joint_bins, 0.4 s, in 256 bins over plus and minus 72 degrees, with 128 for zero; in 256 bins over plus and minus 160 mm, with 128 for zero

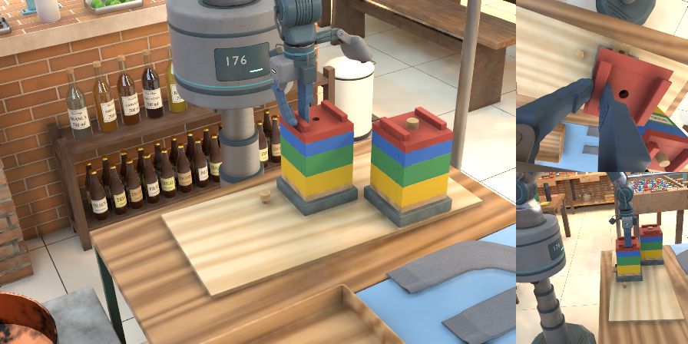R joints -6 43 112 1 25 -8, 532 53 219, 0 1 -100, -22 98 1, 16. Torso joints 373. Camera 1784 -288 879, -84 16 -52, 22 97 -5

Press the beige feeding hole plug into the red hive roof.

128 128 128 128 128 128 86 128
